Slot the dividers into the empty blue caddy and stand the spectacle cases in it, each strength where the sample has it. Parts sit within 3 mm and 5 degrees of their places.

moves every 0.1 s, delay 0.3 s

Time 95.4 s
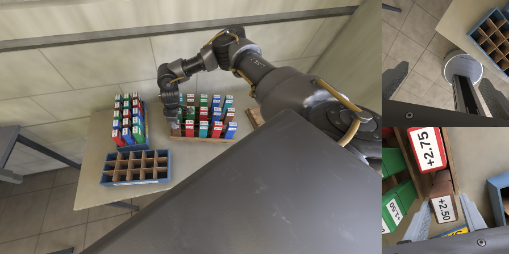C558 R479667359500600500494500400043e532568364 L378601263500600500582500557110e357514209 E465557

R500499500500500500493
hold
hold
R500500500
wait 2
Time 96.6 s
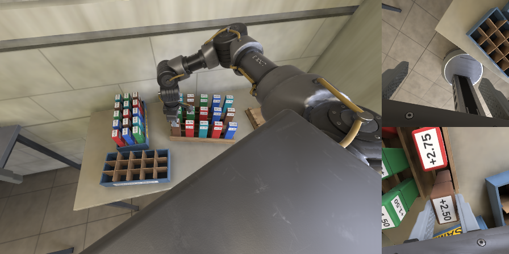C558 R479658359500600500494500400031e533562365 L378601263500600500582500557110e357514209 E465557

R474462478500527499500e469459490
R472472478500536500500e470470489
R474484478499539500500e472484489
R474487479499540500500e472487488
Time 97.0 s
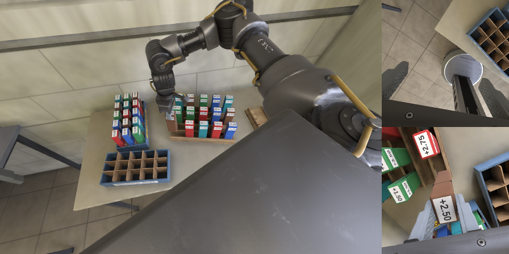C558 R473639354499600501477501403031e525543364 L378601263500600500582500557110e357514209 E465557

R475490480500540500500e473491488
R474491480501541500500e472490486
R474493479500541500500e472494485
R473495478500541500500e473497485
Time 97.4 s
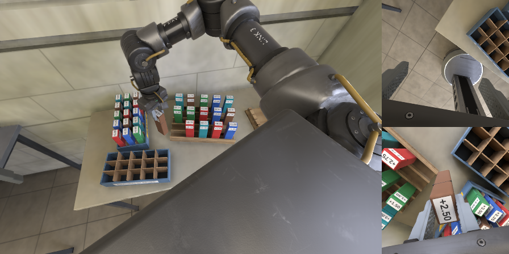C558 R461632345500600500428500431031e513538359 L378601263500600500582500557110e357514209 E465557

R474497478500540501500e474496484
R474498479501540501500e473500483
R475499480500540500500e474503483
R475500479500540500500e474500481
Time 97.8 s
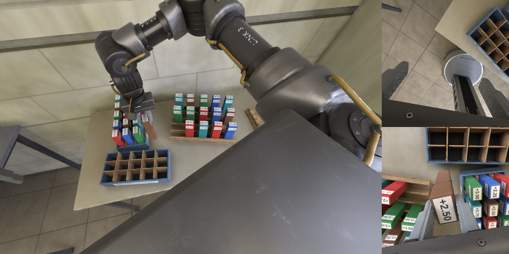C558 R450629336500600500401500483031e502535352 L378601263500600500582500557110e357514209 E465557

R474501479500541501500e474503480
R474503479500541501500e476507481
R474505479500541500500e475506478
R475506479500540500500e475508477
